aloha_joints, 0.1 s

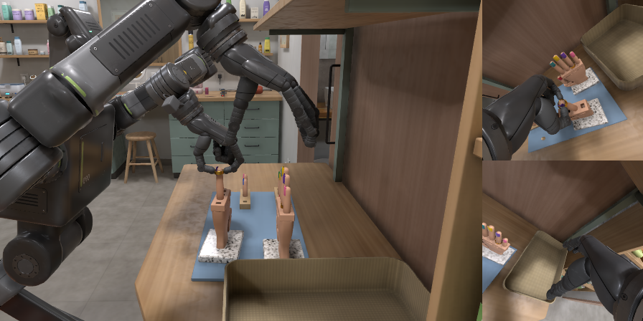R joints 126 56 -76 91 -96 95 -146, 531 -296 343, 1 -1 -100, 100 -1 1, 96, tips 15 -12 123, 21 106 124, 4 106 125, -13 107 122, -28 104 102. L joints 130 1 -93 100 84 -92 103, 432 -71 202, 0 -1 -100, -100 -9 0, 9, tips 18 -30 107, 18 -63 108, 6 -45 65, -10 -42 57, -22 -41 52. Torso joints 185. Camera 513 -839 475, -4 95 -30, 100 4 -1
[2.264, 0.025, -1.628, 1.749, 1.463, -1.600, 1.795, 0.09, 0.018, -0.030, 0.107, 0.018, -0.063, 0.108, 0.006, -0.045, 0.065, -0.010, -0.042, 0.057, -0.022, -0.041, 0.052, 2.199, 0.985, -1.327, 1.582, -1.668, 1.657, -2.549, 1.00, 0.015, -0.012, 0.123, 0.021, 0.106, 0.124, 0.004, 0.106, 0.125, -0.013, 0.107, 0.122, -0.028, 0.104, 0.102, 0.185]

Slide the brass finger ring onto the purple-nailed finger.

[2.260, 0.025, -1.631, 1.751, 1.459, -1.598, 1.799, 0.00, 0.018, -0.031, 0.105, 0.019, -0.058, 0.106, 0.006, -0.045, 0.065, -0.011, -0.042, 0.057, -0.021, -0.041, 0.052, 2.199, 0.985, -1.327, 1.582, -1.668, 1.657, -2.549, 1.00, 0.015, -0.012, 0.123, 0.021, 0.106, 0.124, 0.004, 0.106, 0.125, -0.013, 0.107, 0.122, -0.028, 0.104, 0.102, 0.185]
